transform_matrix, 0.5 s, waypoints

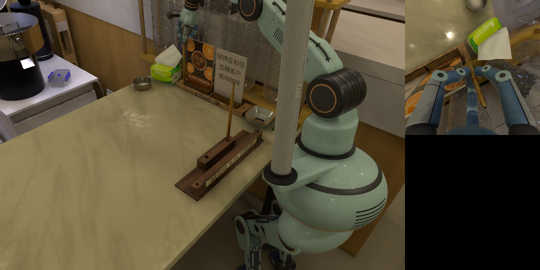R 698 142 234, 21 10 -97, 85 -51 13, 6, tips 0 -13 145, 11 5 145, -8 3 143. Base. Camera -519 661 749, 69 -36 -63, -43 -90 3
matrix: 0.487 0.848 0.208 0.698 0.853 -0.513 0.097 0.142 0.189 0.130 -0.973 0.234; gripper: 0.006; thumb: 0.000 -0.013 0.145; index: 0.011 0.005 0.145; middle: -0.008 0.003 0.143
base: 0.000 0.000 0.000

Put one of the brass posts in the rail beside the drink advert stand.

matrix: 0.490 0.851 0.189 0.702 0.850 -0.515 0.113 0.140 0.193 0.106 -0.975 0.224; gripper: 0.000; thumb: 0.001 0.004 0.135; index: -0.003 -0.005 0.135; middle: 0.003 -0.006 0.135
